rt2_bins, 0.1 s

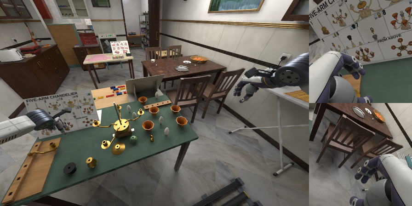R 541 -418 1178, 9 -2 -100, 98 -17 9, 34, tips 14 23 124, 24 71 126, 6 72 125, -10 40 66, -21 39 60. L 520 562 944, 2 0 -100, -70 -72 -1, 41, tips 15 -19 124, 24 -75 125, 6 -75 126, -10 -40 66, -22 -39 59. Base. Head 0 40. Camera 135 0 1477, 77 0 -64, 0 -100 0

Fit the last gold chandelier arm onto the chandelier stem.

0 128 128 128 128 128 128 165 128 128 128 128 128 128 128 128 128 128 128 128 128 128 128 123 137 122 128 127 163 145 128 128 128 128 128 128 128 128 128 128 128 128 128 128 128 128 128 128 128 128
